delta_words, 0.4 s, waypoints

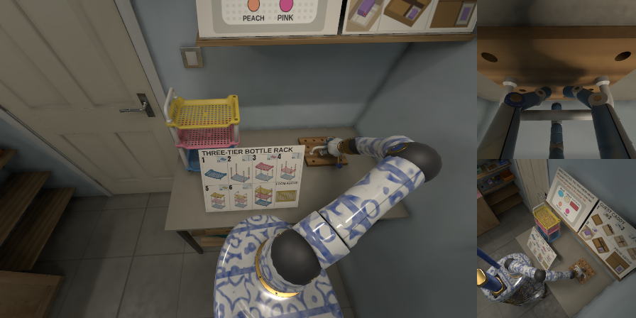R 476 734 625, -4 79 61, -88 -31 35, 23, tips 0 -18 147, 18 10 147, -17 10 147. Base. Camera 788, 0 80 60, 100 0 0

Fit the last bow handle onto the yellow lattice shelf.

R right 0 tipaway 0 close 17t500510500i493495500m507495500 B500500500
